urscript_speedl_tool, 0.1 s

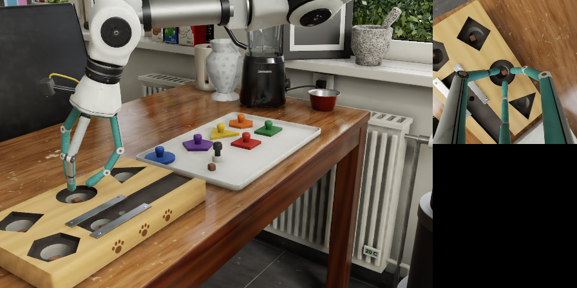R -255 361 772, -32 95 5, 15 0 99, 30, tips 0 -21 199, 19 11 200, -19 11 199. Base. Camera 430, 0 35 94, 100 0 0

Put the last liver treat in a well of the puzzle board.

speedl(in_tool([-0.125, 0.157, -0.075, -0.10, -0.01, -0.14]), a=5)
rq_move(211)
set_thumb([0.000, 0.000, 0.000])
set_index([0.000, 0.000, 0.000])
set_middle([0.000, 0.000, 0.000])
set_base([0.000, 0.000, 0.00])
